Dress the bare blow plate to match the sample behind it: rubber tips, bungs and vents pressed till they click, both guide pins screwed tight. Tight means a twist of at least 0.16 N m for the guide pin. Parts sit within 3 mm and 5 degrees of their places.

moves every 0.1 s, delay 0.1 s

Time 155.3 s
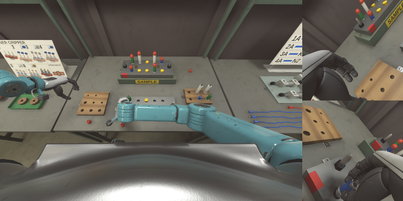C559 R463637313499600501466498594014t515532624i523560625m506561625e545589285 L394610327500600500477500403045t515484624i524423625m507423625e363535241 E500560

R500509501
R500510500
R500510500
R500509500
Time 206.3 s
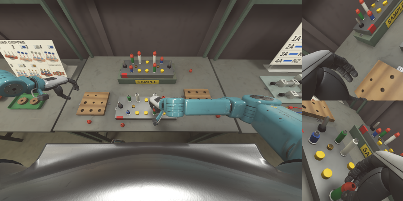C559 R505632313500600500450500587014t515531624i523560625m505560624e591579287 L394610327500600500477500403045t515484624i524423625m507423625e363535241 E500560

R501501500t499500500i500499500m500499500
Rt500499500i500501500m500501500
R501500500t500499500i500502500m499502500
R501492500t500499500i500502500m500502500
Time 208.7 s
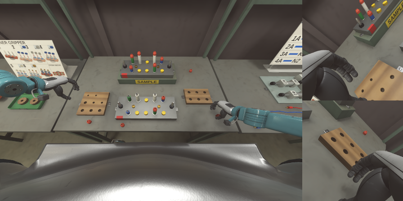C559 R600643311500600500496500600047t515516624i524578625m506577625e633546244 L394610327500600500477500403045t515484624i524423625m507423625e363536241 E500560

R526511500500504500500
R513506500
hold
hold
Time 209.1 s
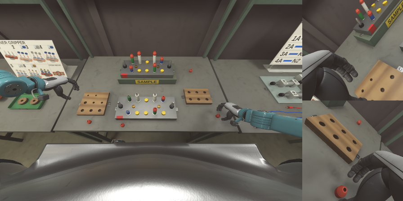C559 R610647311500600500501500600047t515516624i524578625m506577625e633546243 L394610327500600500477500403045t515484624i524423625m507423625e363536241 E500560

hold
R499507501t500506500i500495500m500495500
R499514501500501500500t500511500i500489500m500490500
R500516501t500512500i500488500m500489500
R500513500t500510500i500488500m500489500
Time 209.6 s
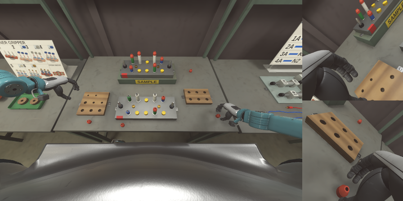C559 R609650311500600500501500600037t515521624i524572625m506573625e633548244 L394610327500600500477500403045t515484624i524423625m507423625e363536241 E500560

R500509500t501500500i500499500m501500500
R500506500t501507498i499496499m500497499
Rt500499500i500499500m500496500
Rt500504499i500497499m500497499
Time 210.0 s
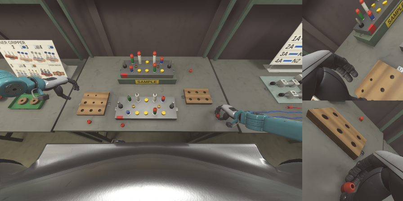C559 R610654311500600500501500600021t515529624i523564625m506566625e632551245 L394610327500600500477500403045t515484624i524423625m507423625e363536241 E500560

Rt501512497i499494498m500496498
Rt502518495i499492498m500495498
Ri499493498m500494498
Rt501516495i499491498m500492498
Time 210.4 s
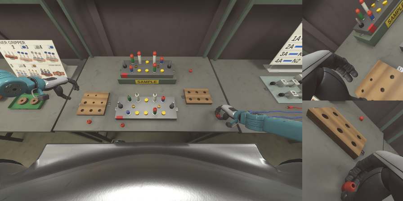C559 R610654311500600500501500600016t516531623i523562625m506563624e632551245 L394610327500600500477500403045t515484624i524423625m507423625e363536241 E500560

Rt501516495i498489497m499491497
Rt501517495
R500498500t501518494
R499495500
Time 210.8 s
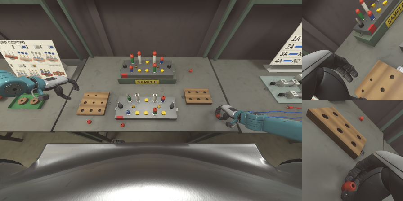C559 R610654311500600500501500600015t515532624i524562625m506562625e632551245 L394610327500600500477500403045t515484624i524423625m507423625e363536241 E500560

R494488501500498500500t502519493m500491496
R486481503500497500500i499489496
R472477507500495500500
R460476510500493500500
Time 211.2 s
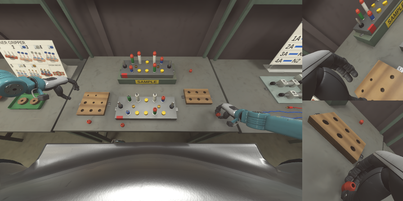C559 R607650312500600500499500600015t515532624i524562625m506562625e633549244 L394610327500600500477500403045t515484624i524423625m507423625e363536241 E500560

R452478512500493500500e498502513
R450480512500493500500
R449482513500493500500
R448484512500493501500
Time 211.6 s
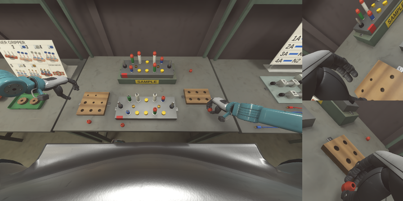C559 R588640316500600500489500599015t515532624i524561625m506562625e632549249 L394610327500600500477500403045t515484624i524423625m507423625e363535241 E500560

R448485513500492501500
R448485513500492500500
R448486513500493500500e482515533
R447486512500493500500
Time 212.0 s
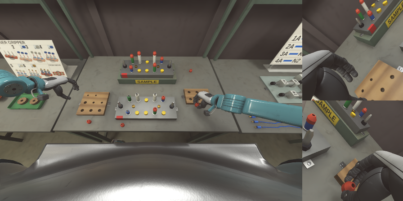C559 R566633322500600500479500598015t515532624i524561625m506562625e627556259 L394610327500600500477500403045t515484624i524423625m507423625e363535241 E500560

R448486513500493500500
R448486513500492500500
R448485513500492500500
R448486512500493500500e467507536
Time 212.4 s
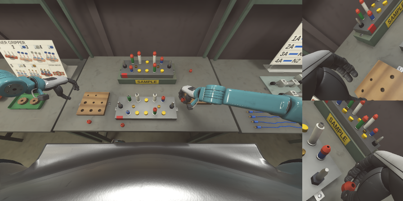C559 R544628327500600500468500595015t515532624i524561625m506562625e617562274 L394610327500600500477500403045t515484624i524423625m507423625e363536241 E500560

R448486513500493501500e465504535
R448487513501493501500e462504532
R448490512501493500500e460504529
R451493511500493500500
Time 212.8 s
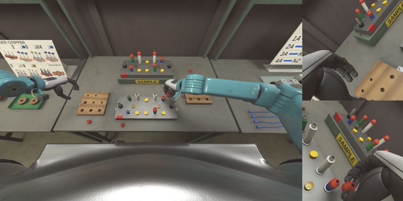C559 R522622333500600500458500591015t515532624i524561625m506562625e603565289 L394610327500600500477500403045t515484624i524423625m507423625e363535241 E500560

R463499509500495500500
R476504506500497500500
R489505502
R497502500501499501500
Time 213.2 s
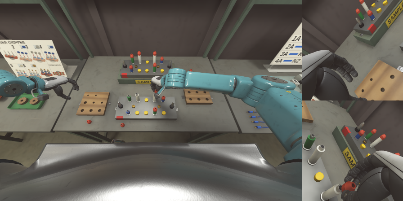C559 R506621336500600499452501588015t515532624i525561625m506562625e589566296 L394610327500600500477500403045t515484624i524423625m507423625e363535241 E500560

R500500500
hold
hold
R500504500499500502500t504526489i497486494m500487494
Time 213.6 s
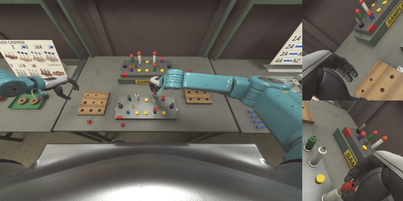C559 R505622337500600500451500587015t515532624i525561625m506562625e588567297 L394610327500600500477500403045t515484624i524423625m507423625e363535241 E500560

R501508499499500503500t504528488i496485494
R501509499m500486494
R500508499500500501500
R499509500
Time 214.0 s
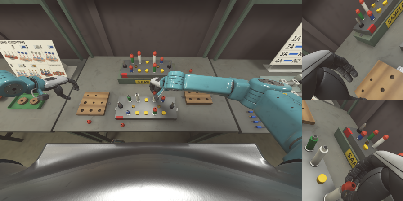C559 R505624336497600499451499587015t516532623i523561625m506562625e589568295 L394610327500600500477500403045t515484624i524423625m507423625e363535241 E500560

R500510500
R500511499
R501512499
R501512500
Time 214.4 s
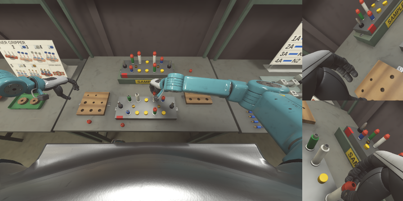C559 R505626337496600500451498587015t516532623i523561625m507562625e589570295 L394610327500600500477500403045t515484624i524423625m507423625e363536241 E500560

R501511500
R501505499
R501502499
R501502500
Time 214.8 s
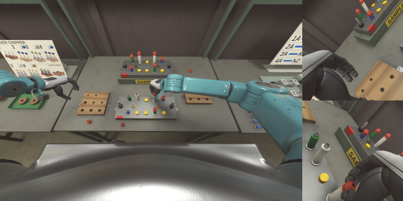C559 R505627337496600500451498587015t516532624i523561625m507562624e589570295 L394610327500600500477500403045t515484624i524423625m507423625e363536241 E500560

hold
hold
R501501500t502522492i499489497m499490496 L505503497500503500500t500501500i500499500m500499500
Rt501508498i500496499m500496499 L510506493500507500500
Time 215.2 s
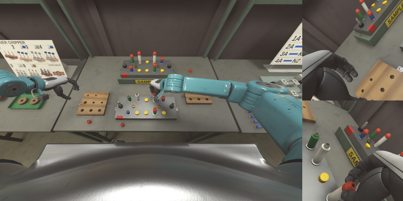C559 R505627336496600500451498587015t516532624i523561625m507562624e589570295 L394610327500600500477500403045t515484624i524423625m507423625e363535241 E500560

Rt500499500i499500500m500501500 L518511489500512500500
R500500499t500499500i499501500 L524514487500516500500
R500491499t500499500i499502500m500502500 L529517486500518500500
R502481500t500498500i500502500m500502500e504488505 L529517486499519500500
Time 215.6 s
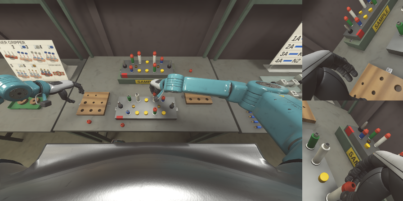C559 R505627336497600500451499587019t516529624i523562625m507564625e589570294 L401614323500600500462500408047t515484624i524422625m507422625e363536241 E500560

R515475501500502500500t500495500i500506500m500506500e515483501 L530517485499519500500
R531475500500504499500t500489500i500512500m500511500e527482494 L530517485500519500500
R545480500500505499500t499490500i501511500m500510500e536483486 L531517485500519500500
R553487499499505500500 L530517485500519500500
